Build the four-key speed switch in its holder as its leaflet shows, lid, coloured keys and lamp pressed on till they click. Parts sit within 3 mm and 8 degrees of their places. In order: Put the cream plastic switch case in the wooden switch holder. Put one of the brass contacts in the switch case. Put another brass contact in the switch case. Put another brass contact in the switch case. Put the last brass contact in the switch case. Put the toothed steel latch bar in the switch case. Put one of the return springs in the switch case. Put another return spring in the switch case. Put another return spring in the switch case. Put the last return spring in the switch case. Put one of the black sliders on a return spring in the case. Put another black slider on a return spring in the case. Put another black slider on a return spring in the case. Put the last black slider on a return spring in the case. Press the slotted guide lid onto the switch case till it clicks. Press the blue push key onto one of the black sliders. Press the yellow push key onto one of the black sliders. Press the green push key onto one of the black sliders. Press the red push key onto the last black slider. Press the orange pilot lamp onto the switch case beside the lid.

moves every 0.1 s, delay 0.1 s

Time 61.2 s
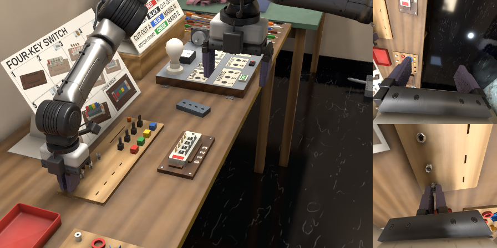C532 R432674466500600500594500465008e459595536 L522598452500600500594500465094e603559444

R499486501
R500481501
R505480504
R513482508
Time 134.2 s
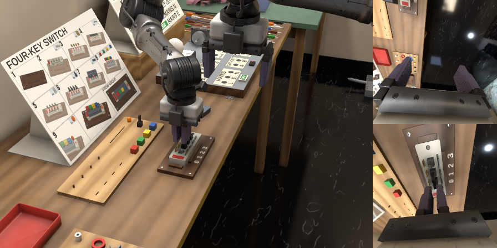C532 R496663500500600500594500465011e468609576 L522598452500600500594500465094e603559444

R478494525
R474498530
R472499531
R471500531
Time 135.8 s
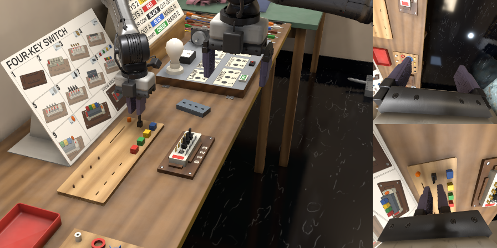C532 R465664534500600500594500465014e447583606 L522598452500600500594500465094e603559444

hold
hold
R500502500
R500505500
R501508500
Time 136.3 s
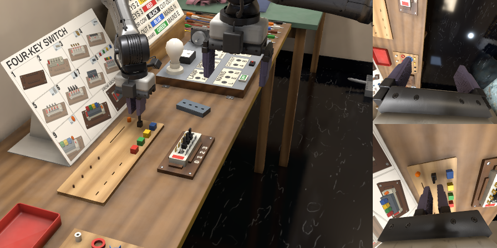C532 R465665534500600500594500465014e447584606 L522598452500600500594500465094e603559444

R500511500
R500511500
R500510500
R500509500
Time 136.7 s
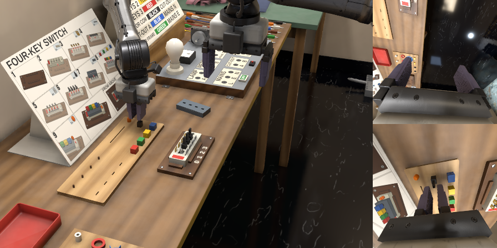C532 R465669534500600500594500465014e449587605 L522598452500600500594500465094e603559444

R500508500
R500506500
R500504500
hold
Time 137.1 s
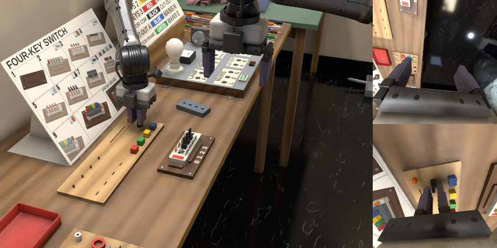C532 R465672534500600500594500465014e450588605 L522598452500600500594500465094e603559444

hold
R500500500500501500486
hold
hold
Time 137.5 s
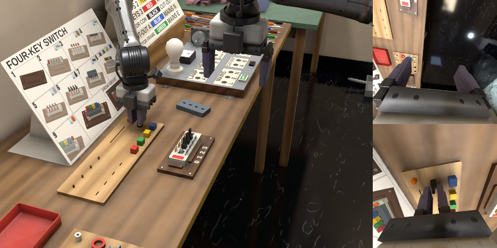C532 R465672534500600500594500465014e450588605 L522598452500600500594500465094e603559444

hold
hold
hold
hold
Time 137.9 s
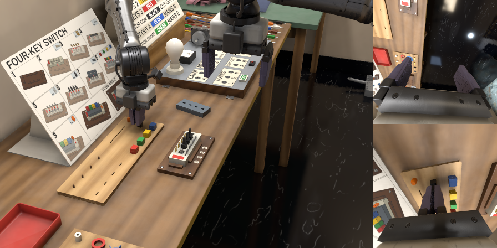C532 R465672534500600500593500464004e451588605 L522598452500600500594500465094e603559444

hold
R500497500
R500493500
R500486500
R500480500
R500476499
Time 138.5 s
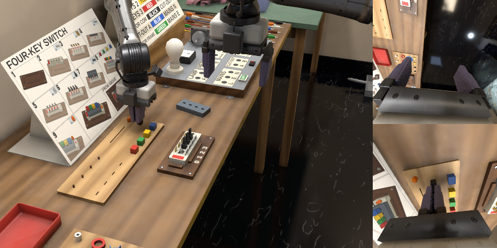C532 R466669534500600500593500464004e449587605 L522598452500600500594500465094e603559444

R501475498
R505478493
R510482487
R517488478
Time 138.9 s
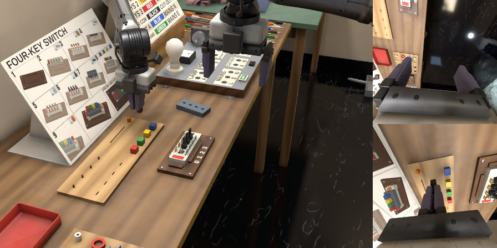C532 R466659533500600500593500464004e446582606 L522598452500600500594500465094e603559444

R522493470
R526497464
R528499462500499500500
R529500461
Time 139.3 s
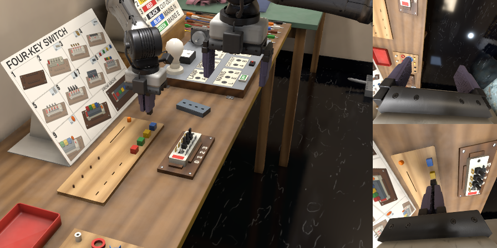C532 R476655519500600500594500465004e453595593 L522598452500600500594500465094e603559444

R529501461
R528502463
R525503467
R520505474
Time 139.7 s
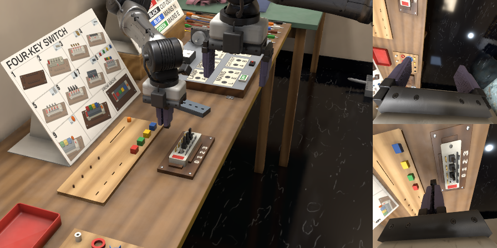C532 R487656504500600500594500465004e460604581 L522598452500600500594500465094e603559444

R515507480
R509509487
R505509493
R502507497
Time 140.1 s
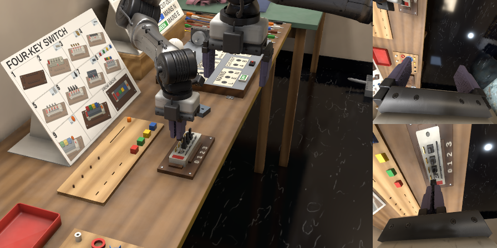C532 R494659495500600500594500465004e467609571 L522598452500600500594500465094e603559444

R501505499
hold
hold
hold
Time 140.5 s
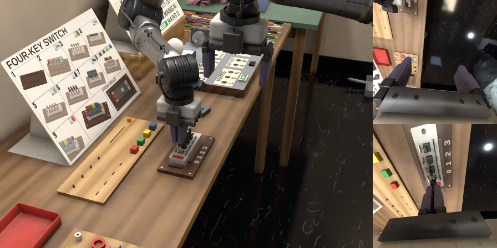C532 R495661494500600500594500465004e467609571 L522598452500600500594500465094e603559444

R500501500
R500503500
R500505500
R500506501
R500506500
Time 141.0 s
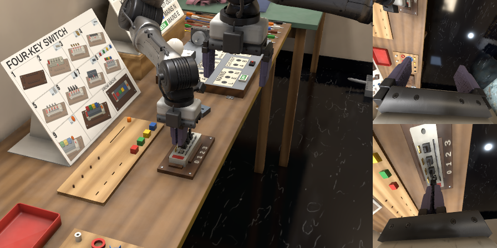C532 R495663494500600500594500465004e468609571 L522598452500600500594500465094e603559444

R501505500
R501504500
R500504500
R500504500
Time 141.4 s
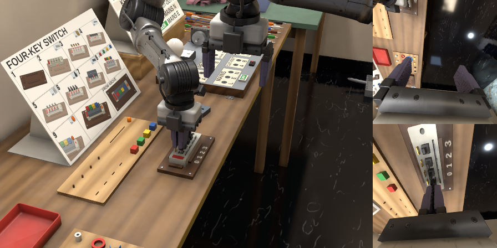C532 R495665494500600500594500465004e468610571 L522598452500600500594500465094e603559444

R500504500
R500504500
R500504500
R500504500
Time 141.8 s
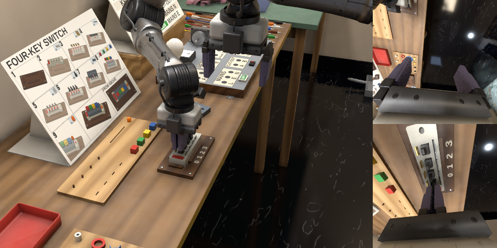C532 R495666494500600500594500465004e469610571 L522598452500600500594500465094e603559444

R500505501
R499504501
R500502500
R500501500
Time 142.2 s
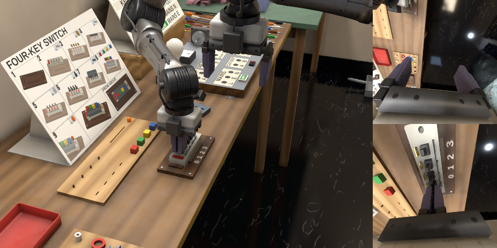C532 R495668494500600500594500465004e469610571 L522598452500600500594500465094e603559444

hold
hold
R500501500500500500510
R500501500500500500507
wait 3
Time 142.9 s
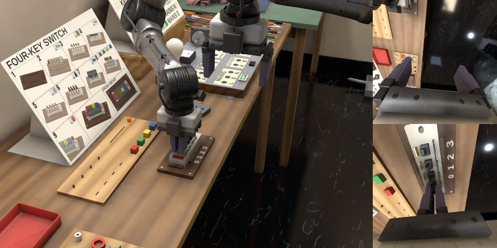C532 R495668494500600500594500465014e469610571 L522598452500600500594500465094e603559444

hold
R500497500
R500493500
R500489502500499500500
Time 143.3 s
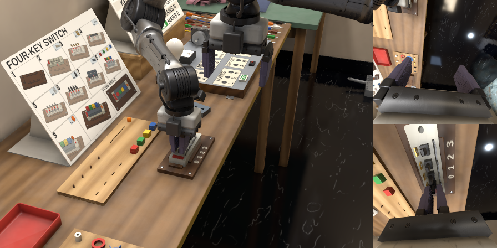C532 R495668494500600500594500465011e469610571 L522598452500600500594500465094e603559444

R500484505500497500500
R502485513500493500540
R503490521500488500540
R504496528500485500540
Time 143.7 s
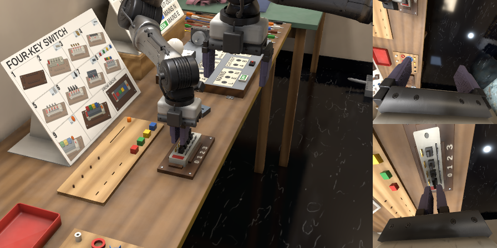C532 R495661498500600500596500472011e465608575 L522598452500600500594500465094e603559444

R504499532500483500540
R504500533500482500536
R504500533500482500500
R504500533500482500500
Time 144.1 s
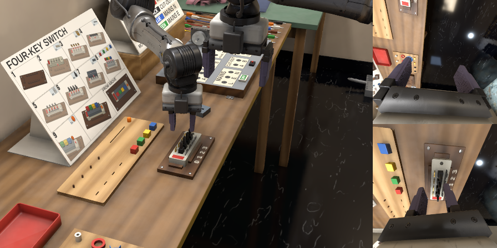C532 R497661512500600500600500498047e459602585 L522598452500600500594500465094e603559444

R505500533501482500500
R505500533501482500500
R505500532500482500500
R504500532500482500500
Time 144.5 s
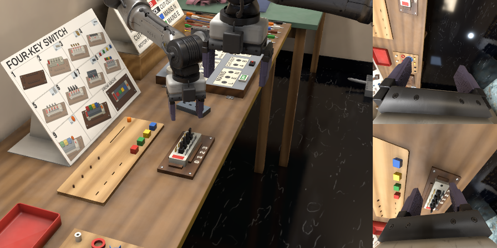C532 R499661524500600500598500521060e455598591 L522598452500600500594500465094e603559444

R504500532500482500500
R504500532500483500500
R504500533500483499500
R505500533501482499500
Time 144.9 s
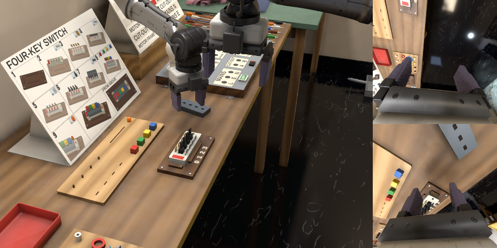C532 R501661540500600500587500549060e449589599 L522598452500600500594500465094e603559444

R504500532501482500500
R505501531500483500500
R504501531500483500500
R504502529500484500500
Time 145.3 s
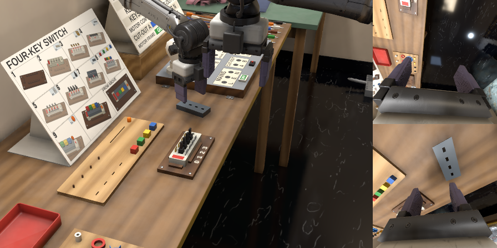C532 R503661553500600500571500570060e446583604 L522598452500600500594500465094e603559444

R503505524500487500500
R503511517500491500500
R502515510500494500500
R501517505
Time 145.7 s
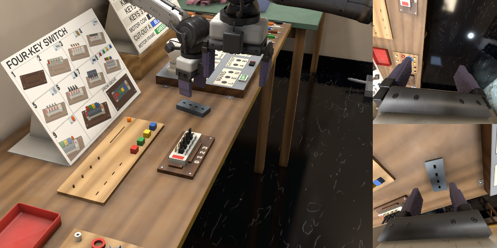C532 R504664562500600500558500582060e446582607 L522598452500600500594500465094e603559444

R500517502
R500514501
R500508500
R500504500
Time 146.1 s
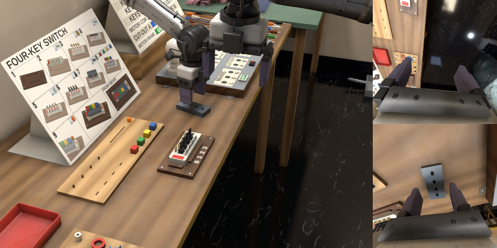C532 R504671563500600500557500582060e448584606 L522598452500600500594500465094e603559444

hold
hold
R500500500
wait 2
R500502500
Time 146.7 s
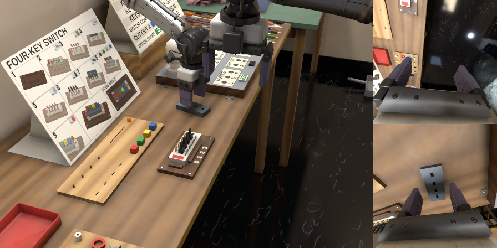C532 R504671563500600500557500582060e448584606 L522598452500600500594500465094e603559444

R500505500e500502496
R501508499
R500511499
R500511500
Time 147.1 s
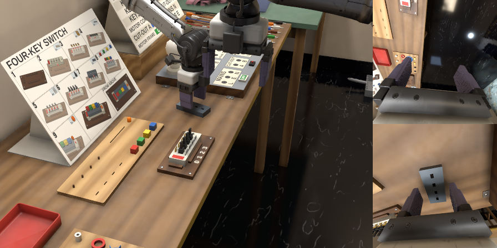C532 R504674563500600500557500582060e448585605 L522598452500600500594500465094e603559444

R501510500
R501509500
R500508500
R499506500
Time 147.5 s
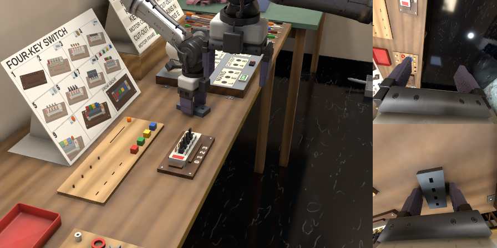C532 R505679563500600500557500582060e450588605 L522598452500600500594500465094e603559444

R500503500
hold
R500501500
R500501500500500500460
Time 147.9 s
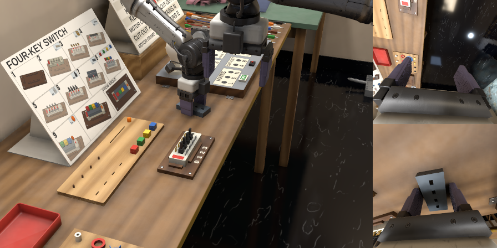C532 R505679563500600500557500582060e450588605 L522598452500600500594500465094e603559444

R500500500500500500460
R500500500500500500460
hold
R500500500
R500499500500500500460
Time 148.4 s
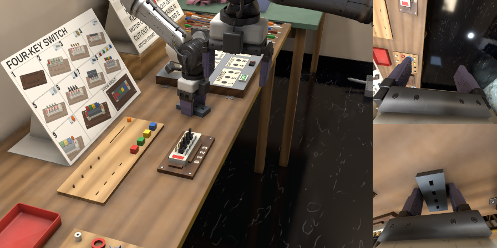C532 R504680563500600500557500582049e451588605 L522598452500600500594500465094e603559444

R500500500500500500460
R500500500500500500490
R500500500500500500490
R500500500500500500490
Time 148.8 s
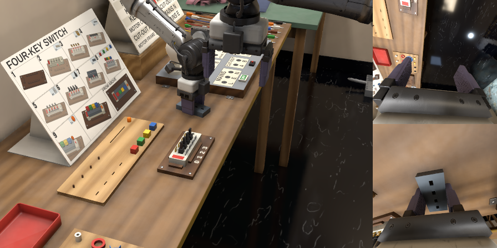C532 R504680563500600500557500582044e450588605 L522598452500600500594500465094e603559444

R500500500
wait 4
R500497500
R500493500
R500487500
